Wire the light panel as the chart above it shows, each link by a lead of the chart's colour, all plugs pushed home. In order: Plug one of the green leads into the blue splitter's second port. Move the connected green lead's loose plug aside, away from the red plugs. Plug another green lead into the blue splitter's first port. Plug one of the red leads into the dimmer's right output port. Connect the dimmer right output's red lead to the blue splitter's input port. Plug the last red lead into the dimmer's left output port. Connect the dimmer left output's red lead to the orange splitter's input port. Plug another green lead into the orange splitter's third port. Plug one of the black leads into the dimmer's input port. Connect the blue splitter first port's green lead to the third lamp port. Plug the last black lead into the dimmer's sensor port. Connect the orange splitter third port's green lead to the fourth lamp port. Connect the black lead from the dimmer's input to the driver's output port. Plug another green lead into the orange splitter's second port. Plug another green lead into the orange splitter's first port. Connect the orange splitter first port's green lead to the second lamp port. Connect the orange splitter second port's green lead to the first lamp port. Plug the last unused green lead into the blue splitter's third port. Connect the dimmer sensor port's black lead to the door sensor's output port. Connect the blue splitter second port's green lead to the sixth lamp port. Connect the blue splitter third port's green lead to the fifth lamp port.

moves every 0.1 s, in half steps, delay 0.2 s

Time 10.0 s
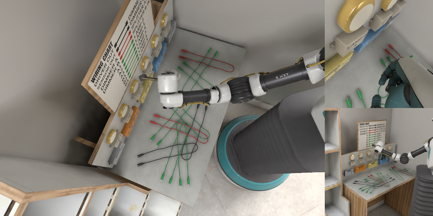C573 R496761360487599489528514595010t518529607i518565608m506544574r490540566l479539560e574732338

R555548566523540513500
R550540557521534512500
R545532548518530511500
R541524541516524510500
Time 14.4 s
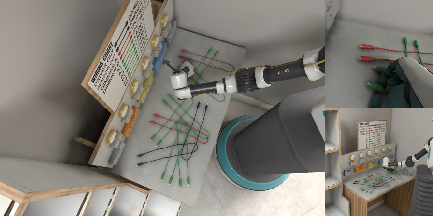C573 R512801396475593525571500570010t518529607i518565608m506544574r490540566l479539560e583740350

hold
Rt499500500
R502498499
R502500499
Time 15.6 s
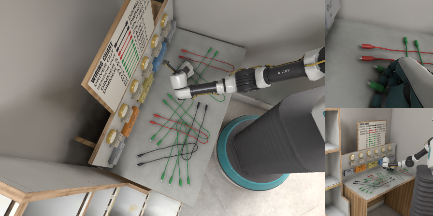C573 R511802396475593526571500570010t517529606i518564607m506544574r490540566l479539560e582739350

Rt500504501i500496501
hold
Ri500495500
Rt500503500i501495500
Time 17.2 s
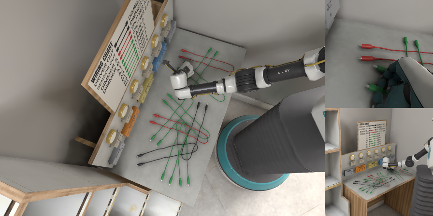C573 R512802396475593526572500570000t518535605i519556607m506544568r490540561l479540554e582739350

R503498497t501509496i502491496m500500497r500501497l500501498
R503492497m500500497
R501482497t501510495i502490495m500501498r500501498l500501499
R502470499t501509496i501491496m500501498l500501499
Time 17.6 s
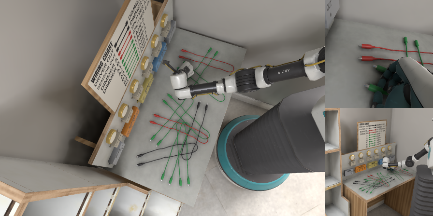C573 R512802396475593525571500570000t518535606i520556607m506544564r490541557l479541552e582740350

R503460501500498500500t500505498i500494498r499501499
R503456501499492503500t500504498i500496498r499501499
R493450511497482509500i500495497r499502499
R480442523494468519500
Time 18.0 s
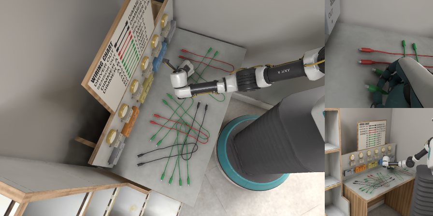C573 R512796396474593525570501571001t518535606i519556608m506545563r490542556l478542551e585741352

R471446533493460523500
R469456533493460523500
R471474526493468517500
R476484518494476513500
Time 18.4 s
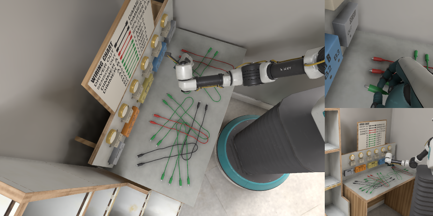C573 R506787401458590513552512584001t518535606i518556608m506545562r489543556l478542551e593744362

R484490507494484508500
R492494502497492505500
hold
hold
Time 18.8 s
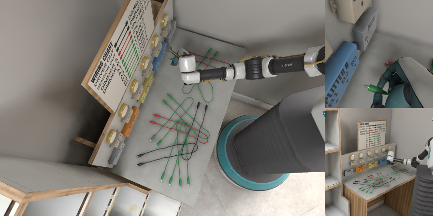C573 R502785403452588505541518590001t518535606i518556608m506545562r489543556l478542551e595744367

R502496499
R492496502
R481496506500502500500
R471494509
R471496509500504500500
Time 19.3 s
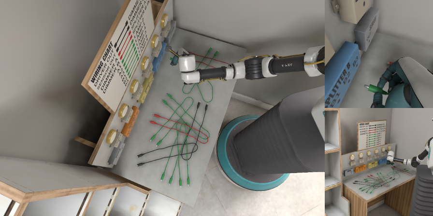C573 R500785404452587505541518589001t518535606i518556608m506545562r489543556l478542551e593743366

R477496507
R485496505
R490494503
R490494503
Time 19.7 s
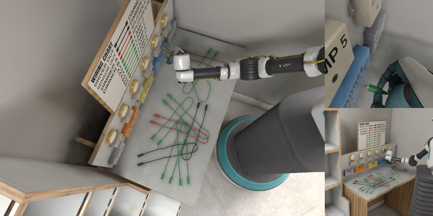C573 R496785405452587506543518589001t518535606i518556608m506545562r489543556l478542551e588740364

R492490502
R494488502
R498486501t501505499i501494497
Rt502506498i502493496
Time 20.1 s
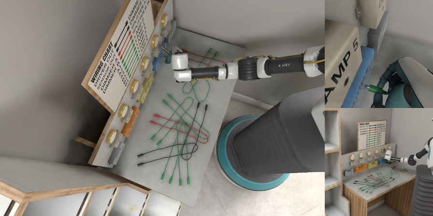C573 R494785406452588506543518589001t517535606i518557608m506545562r489543556l478542551e586739363

Rt502507497i502492495
Rt502508496i502491495
Rt502509496i501490494
R496494499t502515492i502485490m500500501r500500501
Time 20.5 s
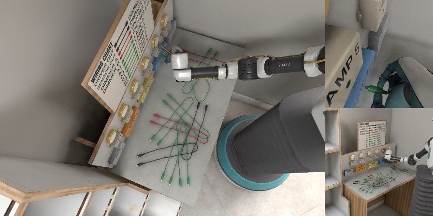C573 R494784406452588506543518589001t518535606i520556608m506545562r489543556l478542551e586739364

R491494499t503521488i504481486
R489494499t504521487
R486494502i505480485
R484494503m500500499r500500499
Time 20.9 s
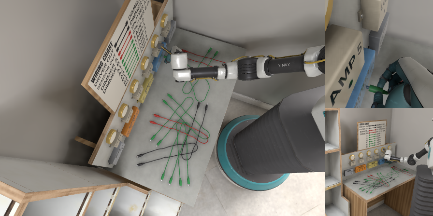C573 R493784406452588506543518589000t517536606i519556608m506545563r490543557l478542551e584738363

R483492506
R483492506
hold
hold
